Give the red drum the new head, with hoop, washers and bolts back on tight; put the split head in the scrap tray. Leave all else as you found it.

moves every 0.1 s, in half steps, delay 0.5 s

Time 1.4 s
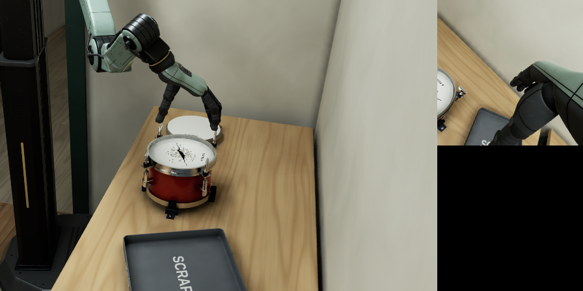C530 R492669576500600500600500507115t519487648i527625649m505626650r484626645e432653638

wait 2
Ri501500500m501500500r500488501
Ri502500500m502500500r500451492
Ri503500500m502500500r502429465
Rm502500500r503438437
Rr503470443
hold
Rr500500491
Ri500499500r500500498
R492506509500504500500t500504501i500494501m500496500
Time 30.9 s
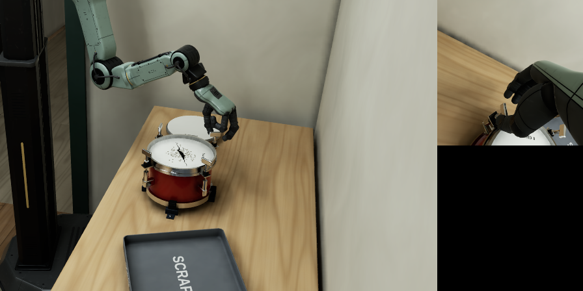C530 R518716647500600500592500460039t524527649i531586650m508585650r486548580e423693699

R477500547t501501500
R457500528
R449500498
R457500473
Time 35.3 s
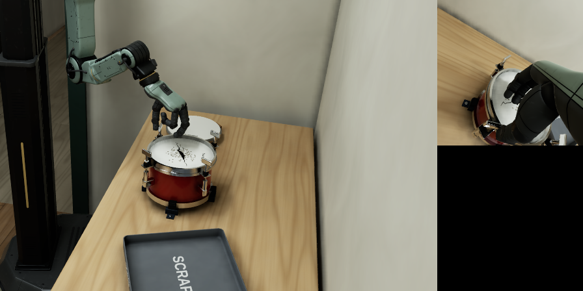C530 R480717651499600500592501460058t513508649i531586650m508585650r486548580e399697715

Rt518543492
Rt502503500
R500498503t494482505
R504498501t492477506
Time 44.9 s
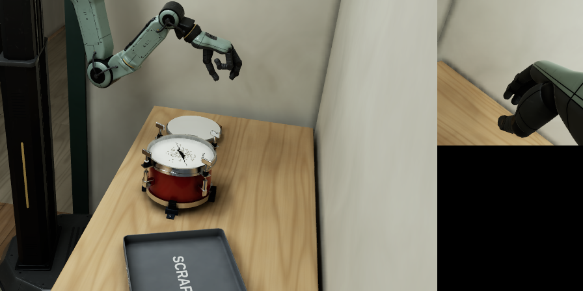C530 R521679687529596498596471495034t520529649i531583650m508583650r486548580e420695707

R502458574503482486500
R500464564504484487500
R500470550504486490500
R499480535503490491500
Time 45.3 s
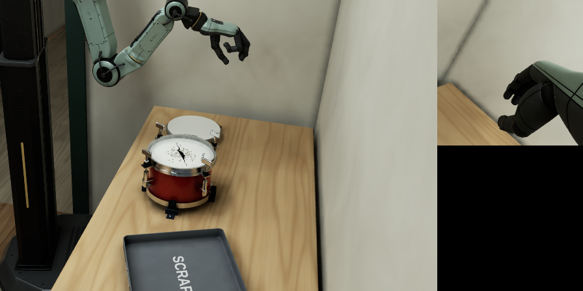C530 R528670705540592503591460507034t520529649i531583650m508583650r486548580e423694709

R500490517
hold
hold
R500500500
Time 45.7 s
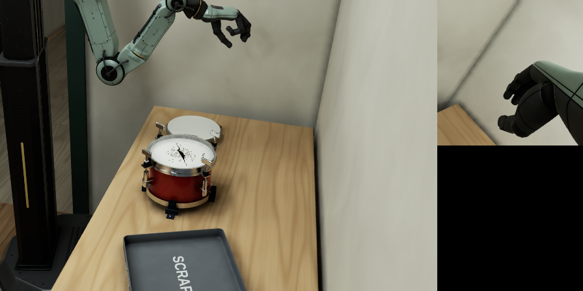C530 R530660721549587510585450518034t520529649i531583650m508583650r486548580e425694712

hold
B495500500
B486500500
R496498499 B475500500
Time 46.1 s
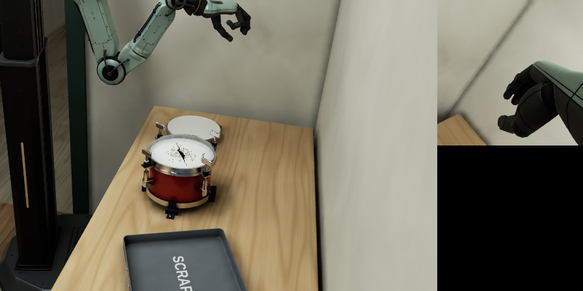C530 R530657726551585513582447521034t520529649i531583650m508583650r486548580e425694713

B466500500
B458500500
B451500500
B446500501
B443500501
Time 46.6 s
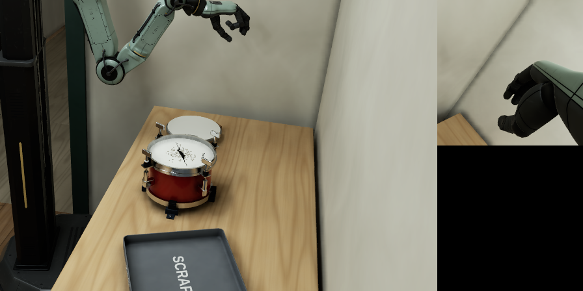C530 R528658726551585513582447521034t520529649i531583650m508583650r486548580e423694712

B442500500
B442500500
B444500500
B448500500
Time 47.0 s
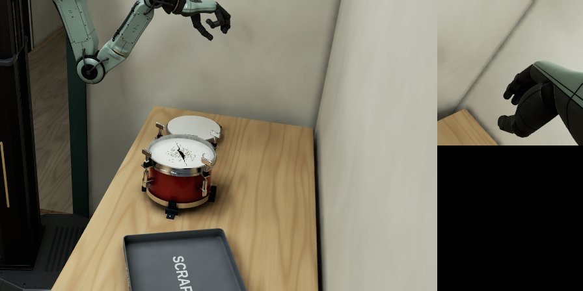C530 R509657724551585513582447521034t520529649i531583650m508583650r486548580e405694711

B454500500
B461500500
B469500500
B478500500
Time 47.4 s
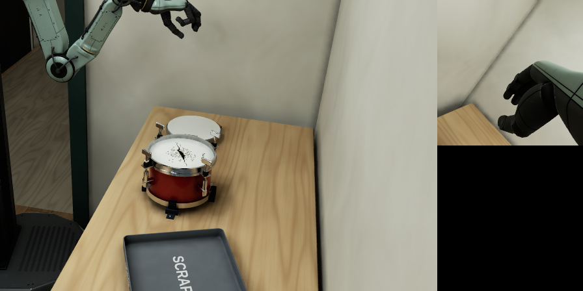C530 R484657723551585513582447521034t520529649i531583650m508583650r486548580e380694710

B489500501
hold
hold
hold
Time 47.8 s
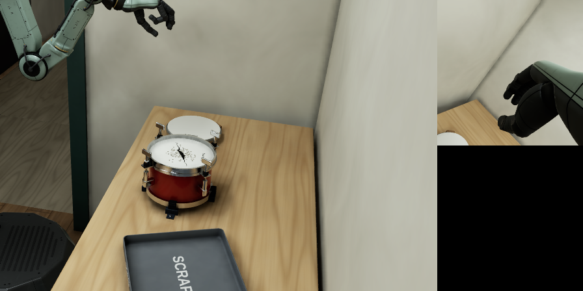C530 R463657721552585513582447521034t520529649i531583650m508583650r486548580e359694708

hold
hold
hold
hold
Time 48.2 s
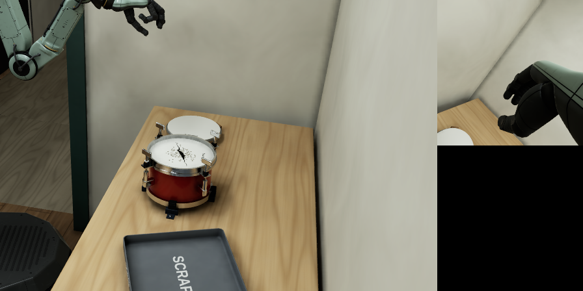C530 R456657721552585513582447521034t520529649i531583650m508583650r486548580e353694708

hold
R500502500
R499508499e500508500
R499516499e500518500
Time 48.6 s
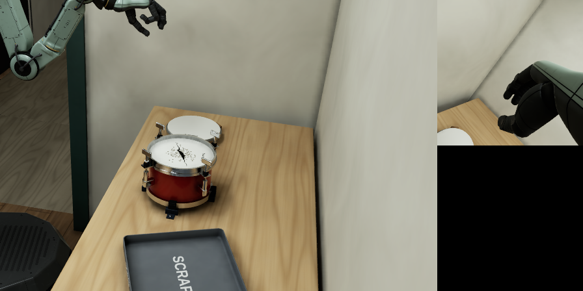C530 R457657721551585513582447521034t520529649i531583650m508583650r486548580e353694708

R500524500e503526500
R501532501e503534500
R501540501e500540500
R500548500e493542502
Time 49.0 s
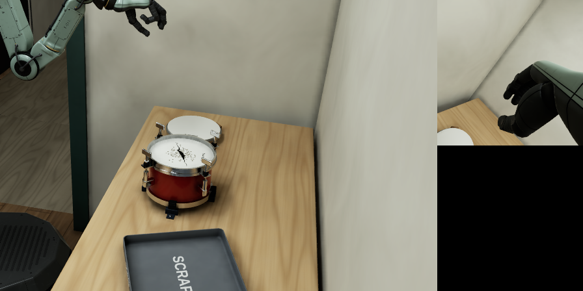C530 R457657721551585513582447521034t520529649i531583650m508583650r486548580e353694708

R500552500e489544500
R500548500e493544502
R500542500e500542500
R500540500e501542499
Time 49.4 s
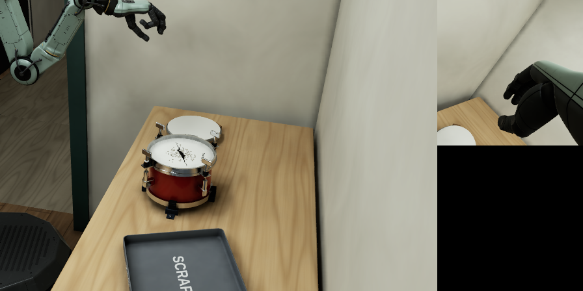C530 R457663721551585513582447521034t520529649i531583650m508583650r486548580e353699708

R500540500e500540500
R500538500e500540500
R500540500e500540500
R500538500e503540500
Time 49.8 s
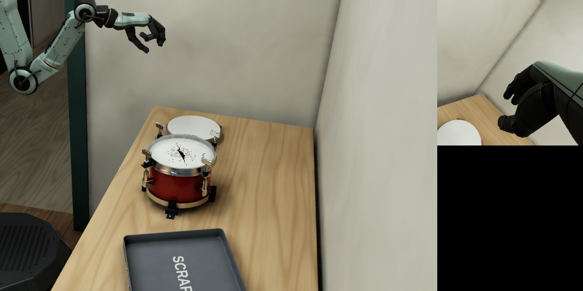C530 R457674721551585513582447521034t520529649i531583650m508583650r486548580e351709708

R500540500e500540500
R500540500e500540500
R500540500e500540500
R500536500e503540500
